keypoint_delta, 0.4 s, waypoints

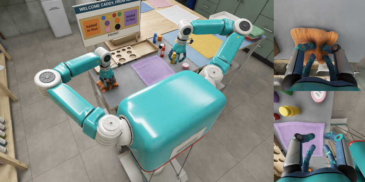R 261 625 767, -1 100 0, -25 0 -97, 36, tips 0 -25 123, 25 0 123, 0 25 123, -25 0 123. L -160 719 645, 1 100 0, 98 -1 -17, 20, tips 0 15 123, 20 0 123, 0 -19 123, -21 0 123. Base. Camera 747, 2 78 63, 100 -2 0

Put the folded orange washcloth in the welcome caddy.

R500500500499501497501501505t500500500i500500500m500500500r500500500 L500476500485500503515500497t500490495i484500492m500516492r517500493 B500500500
